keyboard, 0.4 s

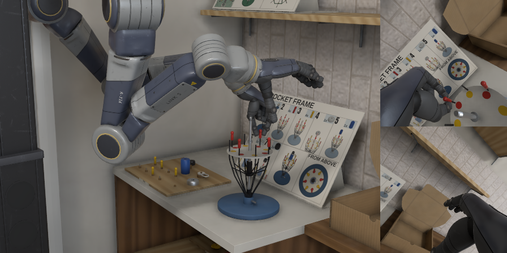R 217 220 1126, 50 82 28, 72 -57 39, 96, tips 15 -12 123, 21 106 124, 4 106 125, -13 107 122, -28 104 102. L 201 382 1485, 0 100 0, -95 0 -32, 1, tips 15 -34 124, 16 -57 126, 7 -45 63, -10 -43 56, -22 -42 51. Base. Camera 597, 0 24 97, 100 0 0

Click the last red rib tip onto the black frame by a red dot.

L> a1 r22 s1 x1 thumb 0 -6 0 index 0 6 0 middle 0 1 11 ring 0 3 10 little 1 3 9
